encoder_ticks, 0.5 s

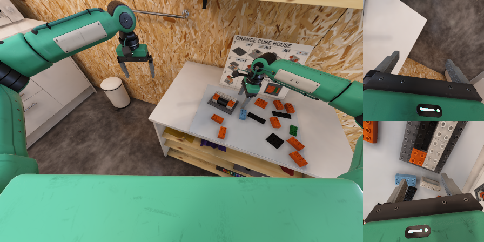R joints 81 54 -87 94 -95 85 -46, 621 -334 84, 1 2 -100, 100 -7 1, 80. L joints 96 39 -86 94 95 -98 55, 620 199 235, 0 0 -100, 0 100 0, 110. Torso joints 555. Base. Camera 127 0 575, 57 1 -82, 1 -100 0
2975,2660,1058,3119,963,3017,1527,80,3144,2496,1074,3116,3134,934,2675,110,555,0,0,2048

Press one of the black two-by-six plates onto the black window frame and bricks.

2962,2795,1041,3200,963,2998,982,100,3145,2495,1074,3115,3134,933,2674,110,554,0,0,2048
